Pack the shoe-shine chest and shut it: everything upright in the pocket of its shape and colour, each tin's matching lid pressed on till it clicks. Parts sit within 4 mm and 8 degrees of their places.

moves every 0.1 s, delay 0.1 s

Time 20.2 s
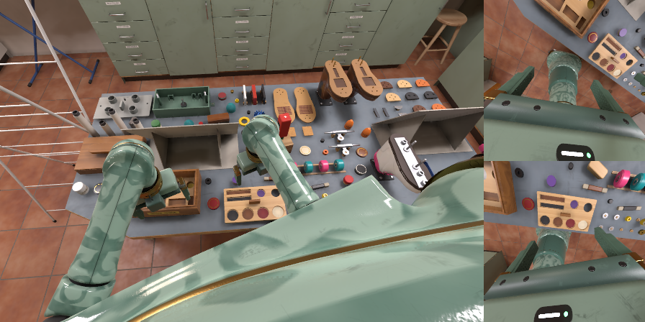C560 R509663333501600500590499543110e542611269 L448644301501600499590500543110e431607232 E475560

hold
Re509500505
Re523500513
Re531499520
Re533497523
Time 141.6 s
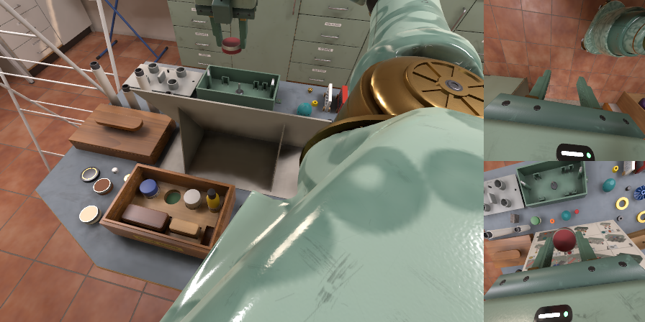C554 R488565378505596527598500482043e554531357 L396578227500600500592500460051e392538155 E443554

R487488488 L497482510500519500500
R495495494 L497482511500519500500
L497482511500518500500
L498483510500517500500
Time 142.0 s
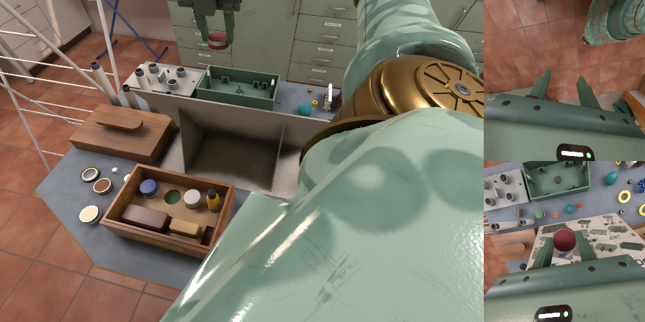C554 R484562375505596526598500482043e551529358 L395570231500600500576500436051e391534161 E443554

L498484508501515500500
L498489506501511500500
L499494503500507500500
L500497501
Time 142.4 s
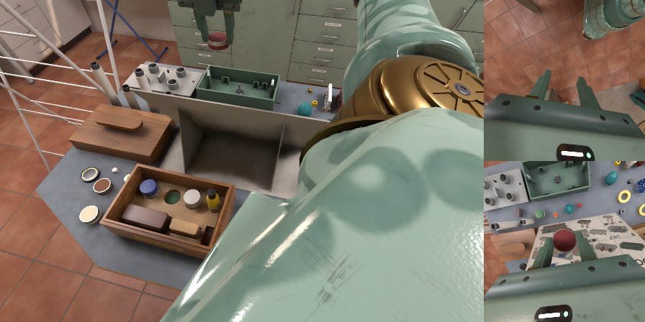C554 R484562375505596526598500482043e551529358 L394565234500600500564500423051e390532164 E443554

L500499500500501500500
hold
hold
hold
B500501497
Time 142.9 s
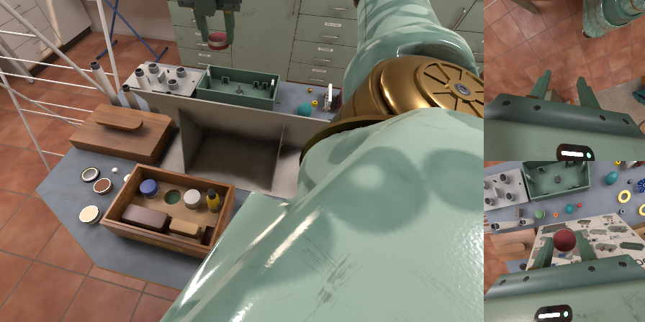C554 R484562375505596526598500482043e551529358 L394565234500600500563500422051e390532164 E443554

B501503492
B501506487
B501509481
B502511476
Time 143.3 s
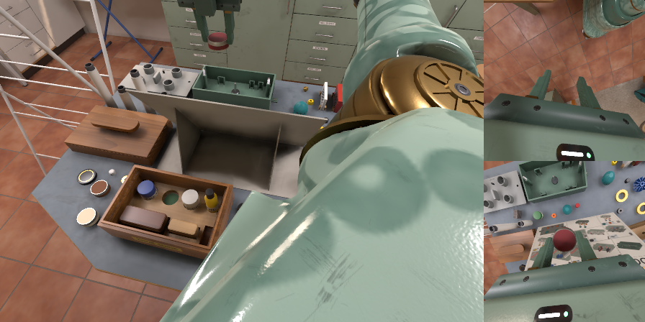C554 R484562375505596526598500482043e551529358 L394565234500600500563500422051e390532164 E443554

B503513470
B503515465
B503517460
B504519456
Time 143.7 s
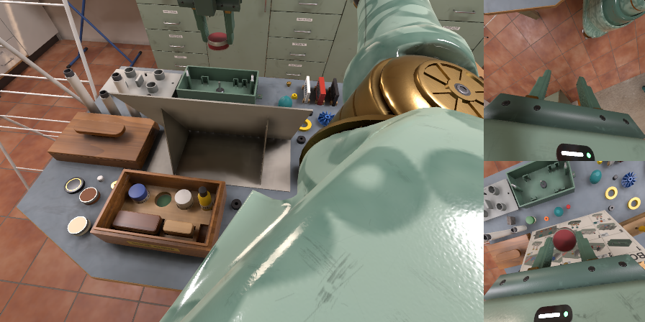C554 R484562375505596526598500482043e551529358 L394565234500600500563500422051e390532164 E443554

B505522450
B505523446
B505525442
L501499500 B506527438
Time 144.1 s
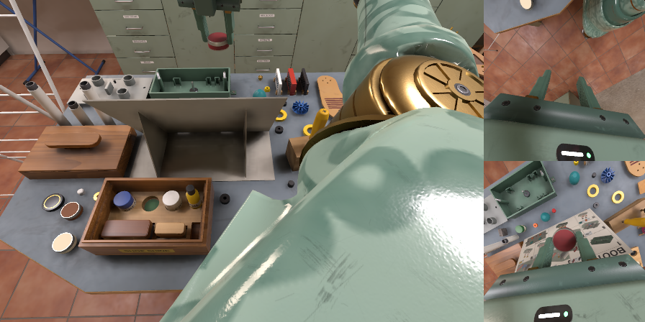C554 R484562375505596526598500482043e551529358 L394565234500600500563500422051e390532164 E443554

B507529434
B507530431
B507531428
B508532425
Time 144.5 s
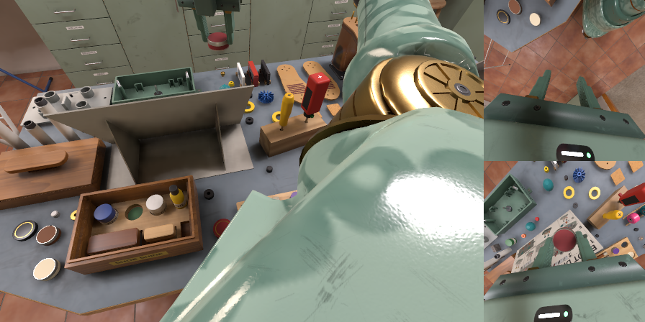C554 R484562375505596526598500482043e551529358 L394564234500600500563500422051e390532165 E443554

B508533422
B508534420
B508535418
B509536417
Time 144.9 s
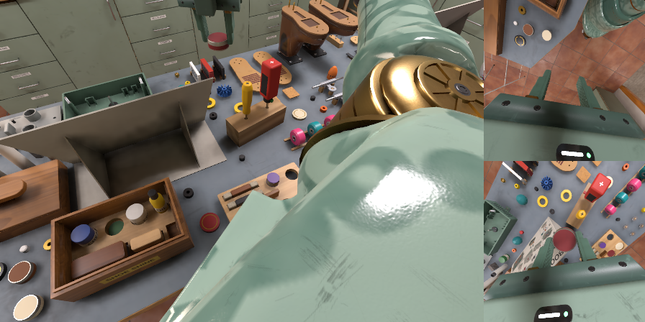C554 R484562375505596526598500482043e551529358 L394564234500600500563500422051e390532165 E443554

B509536416
B509537415
B509537414
B509536415
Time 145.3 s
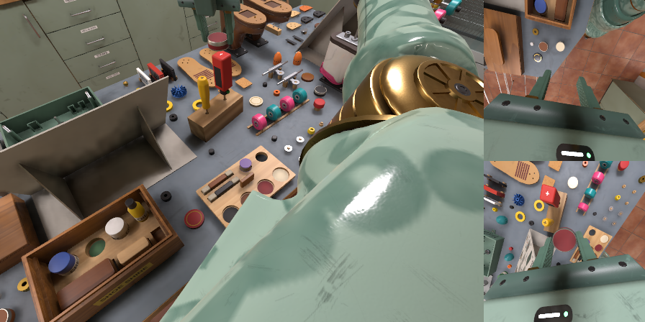C554 R484562375505596526598500482043e551529358 L394564234500600500563500422051e390532165 E443554

B509536415
B509537415
B509536417
B509535418
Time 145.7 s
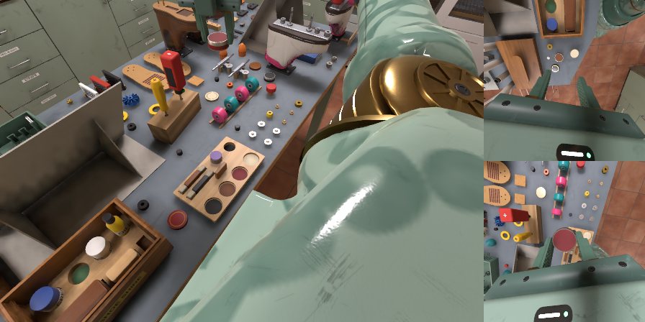C554 R484562375505596526598500482043e551529358 L394564234500600500563500422051e390532165 E443554

B508534421
R500500501 B508534422
B508533424
B507531428
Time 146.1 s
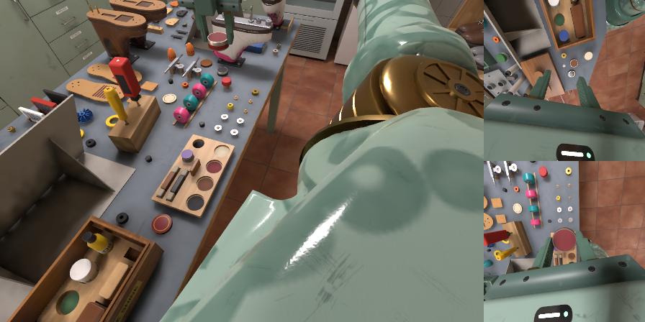C554 R484562375505596526598500482043e550529358 L394564234500600500563500422051e390532165 E443554

B507529431
B506528434
B506527438
B506525442
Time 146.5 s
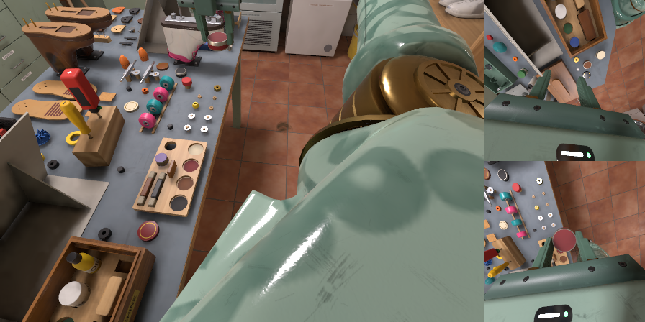C554 R484562375505596526598500482043e550529358 L394564234500600500563500422051e390532165 E443554

B505523446
B504521451
B504520456
B504518460
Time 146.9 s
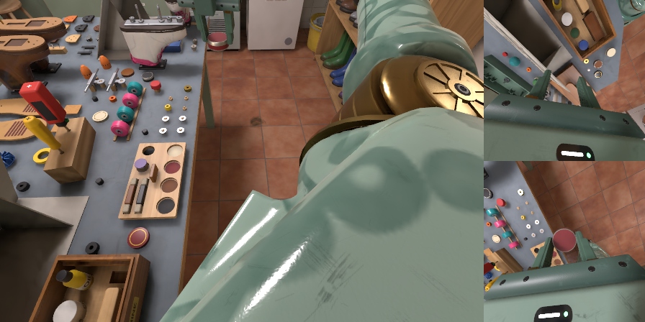C554 R484562375505596526598500482043e550529358 L394564234500600500563500422051e390532164 E443554

B503515465
B502513470
B502511475
B502508481
